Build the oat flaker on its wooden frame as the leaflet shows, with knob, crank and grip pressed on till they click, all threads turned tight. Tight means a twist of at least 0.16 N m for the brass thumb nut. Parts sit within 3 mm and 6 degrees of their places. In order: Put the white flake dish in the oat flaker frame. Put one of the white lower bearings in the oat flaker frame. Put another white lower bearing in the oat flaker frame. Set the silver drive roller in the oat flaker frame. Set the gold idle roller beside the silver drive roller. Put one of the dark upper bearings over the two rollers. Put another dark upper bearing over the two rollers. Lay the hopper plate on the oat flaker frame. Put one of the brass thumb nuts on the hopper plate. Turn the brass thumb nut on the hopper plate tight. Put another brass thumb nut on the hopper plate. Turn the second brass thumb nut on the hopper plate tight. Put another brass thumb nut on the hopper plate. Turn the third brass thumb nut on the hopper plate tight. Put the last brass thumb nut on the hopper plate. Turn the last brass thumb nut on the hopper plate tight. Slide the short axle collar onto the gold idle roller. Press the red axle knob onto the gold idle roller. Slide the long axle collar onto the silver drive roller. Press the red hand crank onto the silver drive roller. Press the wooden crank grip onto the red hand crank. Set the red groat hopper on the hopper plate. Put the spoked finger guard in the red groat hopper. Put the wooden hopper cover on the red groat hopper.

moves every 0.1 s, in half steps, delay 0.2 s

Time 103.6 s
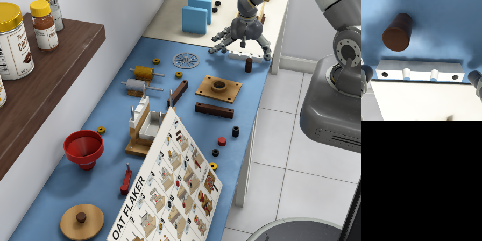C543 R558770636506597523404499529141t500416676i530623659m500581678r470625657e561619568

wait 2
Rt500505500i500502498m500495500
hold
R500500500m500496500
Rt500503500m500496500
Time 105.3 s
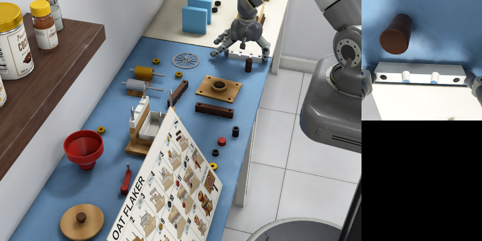C543 R558770636506597523404499529122t500425676i530611668m500570678r470614665e561619568

Rr500492505
Ri500503498r500492505
Rr500492505
hold
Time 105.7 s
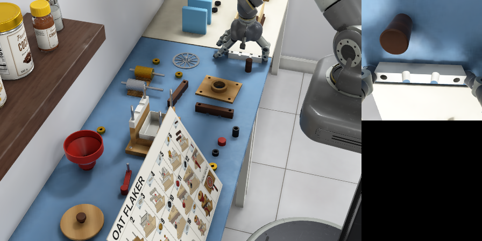C543 R558770636506597523404499529122t500425676i530604673m500570678r470605671e561619568

hold
R500476500
R499450498500498500500e508464479
R494442490498490501500e513456475
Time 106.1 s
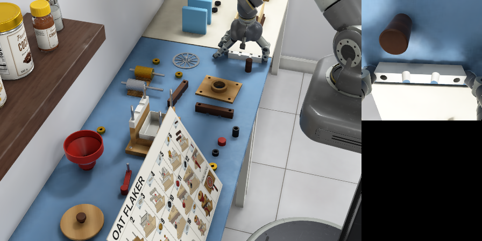C543 R558768636506597523404499529122t500425676i530605672m500570678r470599675e561618567

R487448480496480500500
R471454459494472499500
R456460438493468497500
R446464423493466497500
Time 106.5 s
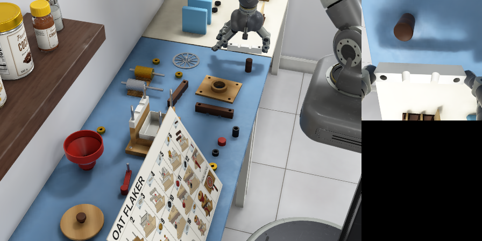C543 R554757632503598522401499515122t500425676i530606672m500570678r470599675e565608561

R441466419494468499500
R443468418494468499500
R443468418494468499500
R443466418494468499500
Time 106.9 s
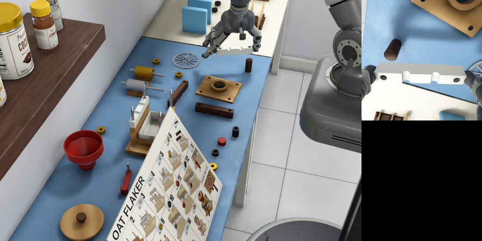C543 R542749614499598518401501489122t500425676i530606672m500570678r470599675e565599551

R444466417496468500500
R444466417496468500500
R444466417497468502500
R444466417498468501500
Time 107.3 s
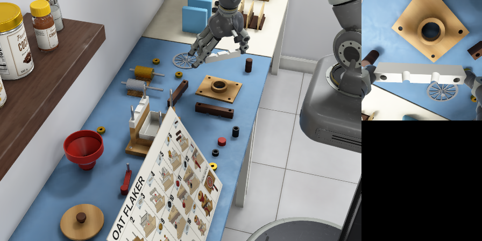C543 R529742595495599515406500465122t500425676i530606672m500570678r470599675e566591541

R446468416498468501500
R446466416498468501500
R447466417499468503500
R448466415499468503500
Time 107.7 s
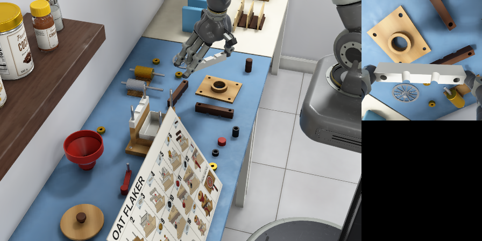C543 R517734577490599513418499443122t500425676i530606672m500570678r470599675e568586531

R448468415499466503500
R445472414500466504500
R445476414502466503500
R444482412503466505500
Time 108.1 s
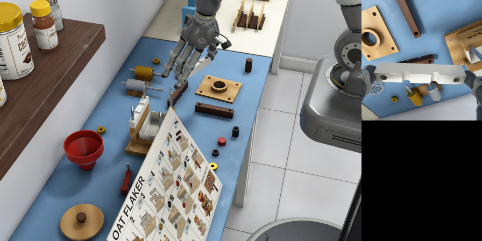C543 R505727558485598510435498424122t500425676i530606672m500570678r470599675e570582523

R444488412503464505500
R446498416502464503500e483504477
R448504422500468504500e476508482
R457508440500476504500
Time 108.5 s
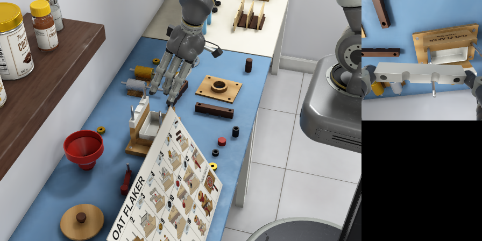C543 R491725536479598508461499408122t500425676i530606672m500570678r470599675e568581517

R471508459500482504500
R487506480
hold
hold
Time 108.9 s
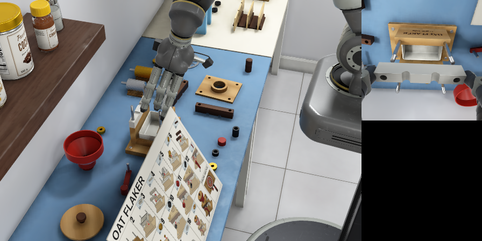C543 R486726529477597506471499404122t500425676i530606672m500570678r470599675e564583515

R500506500499500498500
R502512499497500495500
R500516500
R499514503
R500512500
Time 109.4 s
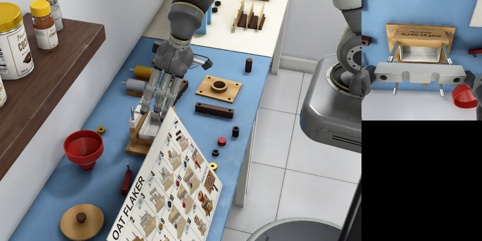C543 R486728529479598504471498404122t500425676i530606672m500570678r470599675e562584516

R502510499
hold
hold
hold
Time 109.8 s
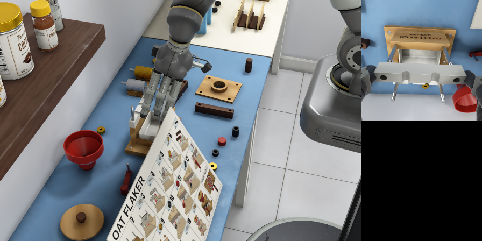C543 R486731529479598504471498404122t500425676i530606672m500570678r470599675e561585517

R500500500502500499500
hold
hold
R500508500
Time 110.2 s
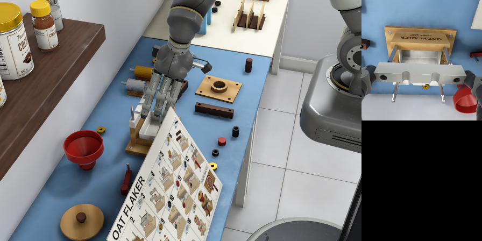C543 R486731529479598505471499404122t500425676i530606672m500570678r470599675e560585516

R500518500
R500520500
R500516500
hold
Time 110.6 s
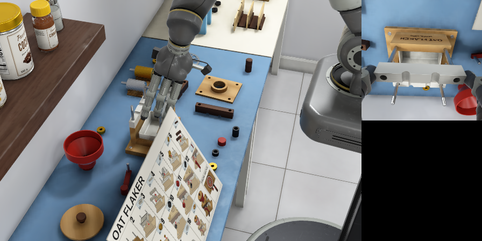C543 R486734529479598505471499404122t500425676i530606672m500570678r470599675e558587517

hold
hold
hold
R500524500
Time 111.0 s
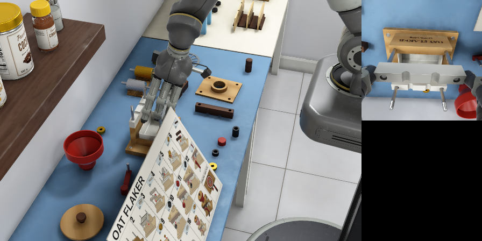C543 R486735529479598505471499404122t500425676i530606672m500570678r470599675e557587517

R500546500
R500554500
R502546499
R503534501
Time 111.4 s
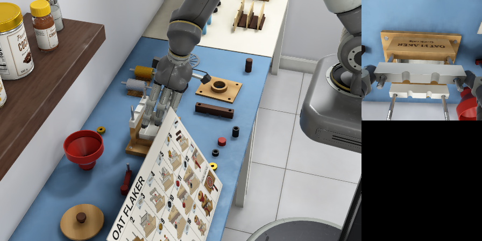C543 R486743529479598505471499404122t500425676i530606672m500570678r470599675e551591518

R500524500
R500514500
hold
R502500499
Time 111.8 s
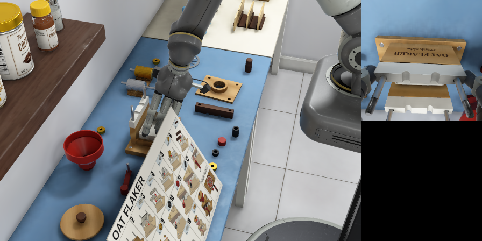C543 R486749529479598505471499404122t500425676i530606672m500570678r470599675e547595518

hold
Rt500517502i500501499m500474501
Rt500506501i500501500m500491501
Rt500499500i500501500m500501500
Rt500498500m500502500
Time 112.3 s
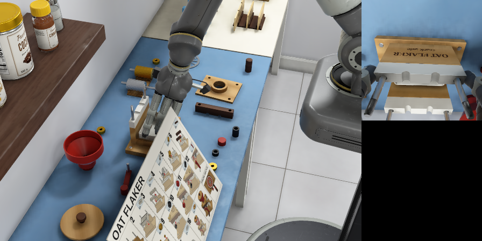C543 R486749529479598505471499404122t500424676i530605672m500570678r470599675e547595518

Rt500497500m500503500
Rt500496501m500504501
Rt500494500i500508494m500508500r500512492
Rt500496500i500514489r500515491
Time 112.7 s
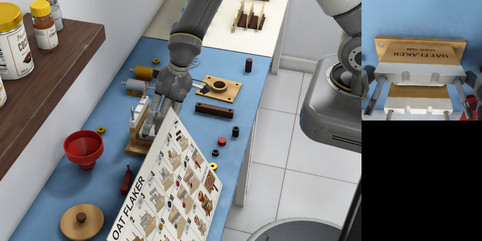C543 R486749529479598505471499404129t500421676i530605672m500573678r470599675e547595518

Rt500499500i500512491r500516489
Ri500510492r500514489
Rr500511491
Ri500513489
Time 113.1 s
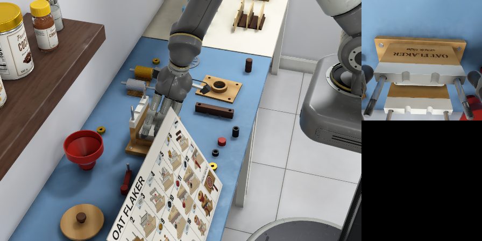C543 R486749529479598505471499404140t500417676i530612667m500580678r470615665e547595518

Rr500504497
R500496500
R500476500i500505496
R501452502i500504496
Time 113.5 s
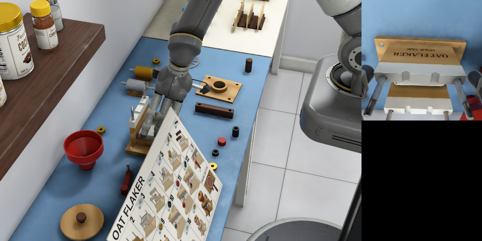C543 R486749529479598505471499404139t500418676i530621660m500580678r470625657e547594518

R500430500i500502498
R500422500
R500432500
R500452500
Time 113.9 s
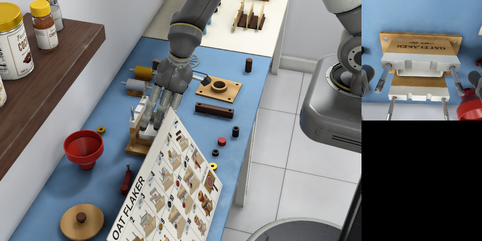C543 R486737529479598505471499404139t500418676i530625657m500580678r470625657e558587517

R498476501
R498494501
hold
hold
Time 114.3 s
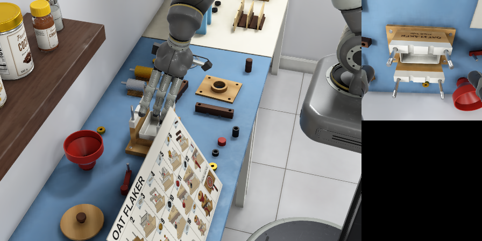C543 R486728529479598505471499404139t500418676i530625657m500580678r470625657e562584516

R499494503496518500500t500504500m500496500
R500490507491538501500t500511500m500488500
R498490515487556499500m500488500
R496490524485568498500t500508499m500488500
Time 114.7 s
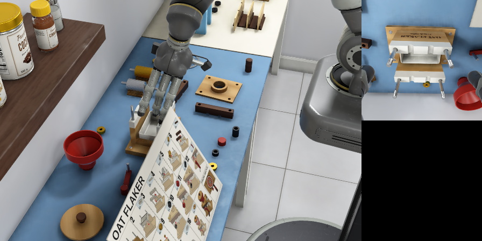C543 R486728529479598505462496408134t500420676i530625657m500578678r470625657e563584516

R492494536485574498500t500505499m500488500
R494498546486576497500t500505499m500488500
R491502553486574497500t500506500m500488500
R490504559489574498500t500508500m500489500
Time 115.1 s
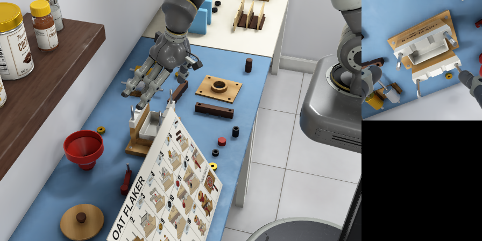C543 R485726535483598504421489440108t500430676i530625657m500562678r470625657e560585515

R491508560489576498500t500509500m500495500
R491510556489574498500t500510500m500496500
R491512556489574498500t500510500e465524501
R488512555491576496500t500509500
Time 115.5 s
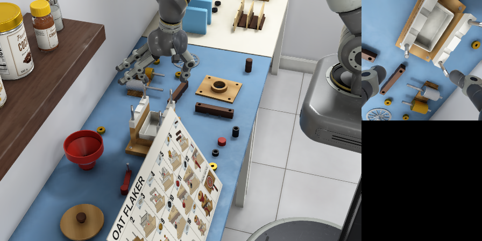C543 R483727548487599503401487495089t500438676i530625657m500551678r470625657e554589517

R487514554492576498500t500499500i500499501m500495500
R487516554492574498500t500506500i500495505m500485498r500497503
R487518551493574497500t500501500i500499500m500498500r500500499
R485520547493574497500t500510499i500498502m500493499r500498501
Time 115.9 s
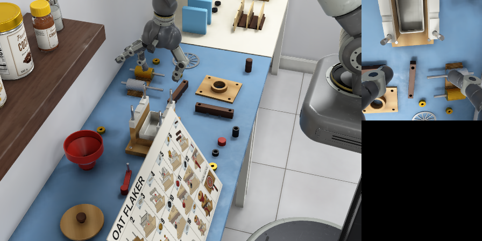C543 R480730560491600502415491552079t500445676i530624657m500547678r470625657e546596518

R483520544494576499500t500502500i500503497m500508501r500502498
R482520542494576499500
R480520539496576498500
R479520537496576498500i500504496
